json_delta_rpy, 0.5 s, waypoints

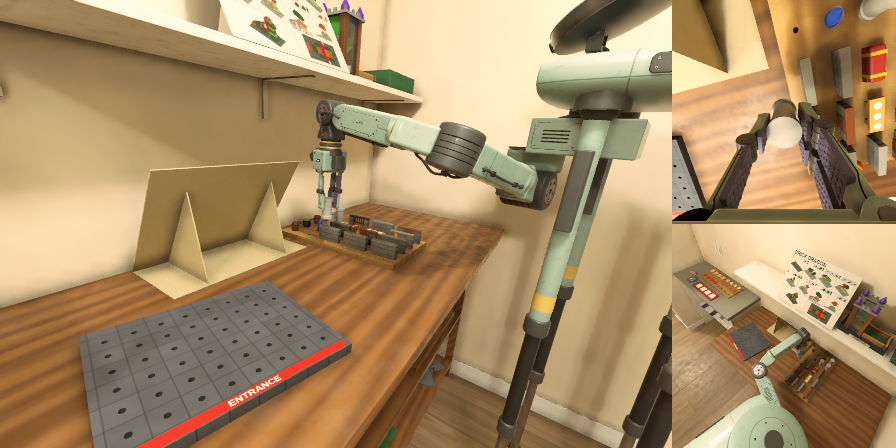R 643 356 155, 1 1 -100, -7 -100 -1, 31. Base. Camera -10 969 355, 68 -68 -28, -69 -72 6

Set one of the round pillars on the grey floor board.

{"arm": {"position": {"x": -156.6, "y": 122.7, "z": -1.0}, "rotation": {"roll": -0.4, "pitch": 0.0, "yaw": 0.5}, "grip": 0.00}, "base": {"forward": -0.2, "left": 0.0, "turn_left": 0.0}}
